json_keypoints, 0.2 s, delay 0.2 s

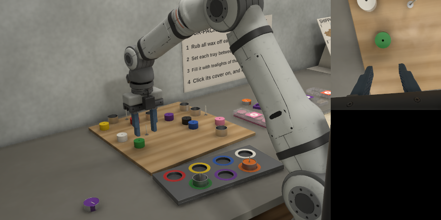R 613 77 86, -1 0 -100, -1 -100 0, 47. Base. Camera -315 558 529, 81 -48 -35, -53 -84 -6
{"arm": {"points": [613.5, 76.2, 206.2, 613.0, 109.9, 86.3, 612.6, 43.3, 86.1]}, "base": [0.0, 0.0, 0.000]}

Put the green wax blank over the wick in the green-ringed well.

{"arm": {"points": [658.8, 78.6, 194.8, 659.1, 112.3, 74.9, 658.6, 45.8, 74.7]}}
